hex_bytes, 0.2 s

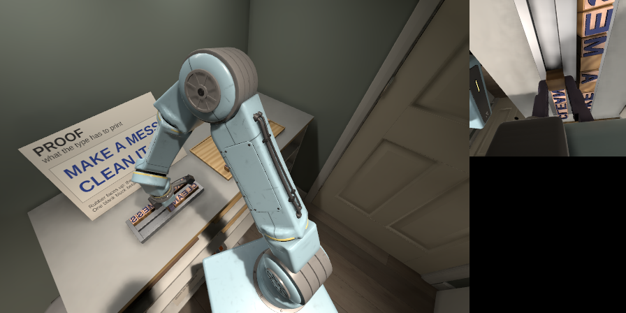R -221 595 292, 1 100 -1, -75 1 66, 25. Head -18 49. Camera 646, 0 75 66, 100 0 0

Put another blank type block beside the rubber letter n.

7D57FE859800800800FFF800800
